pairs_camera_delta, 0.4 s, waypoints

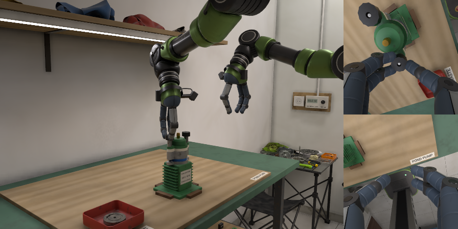R 216 -19 1049, -1 99 12, 82 -6 57, 32, tips 0 -25 145, 12 24 147, -12 24 147. L -6 60 900, -1 98 19, 25 19 -95, 12, tips 0 15 143, 12 -15 146, -12 -13 145. Base. Camera 366, 0 -99 -12

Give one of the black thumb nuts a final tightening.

R: position x=+0 y=+0 z=+0 grip=-1 thumb thumb_x=+0 thumb_y=+0 thumb_z=+1 index index_x=+0 index_y=+0 index_z=+0 middle middle_x=+0 middle_y=+0 middle_z=+0 | L: position x=+0 y=+0 z=+1 rotation rx=-0.2 ry=+8.6 rz=+1.4 grip=-12 thumb thumb_x=+0 thumb_y=-37 thumb_z=-25 index index_x=+0 index_y=+35 index_z=-21 middle middle_x=+0 middle_y=+31 middle_z=-18 | base forward=+0 left=+0 turn_left=+0.0
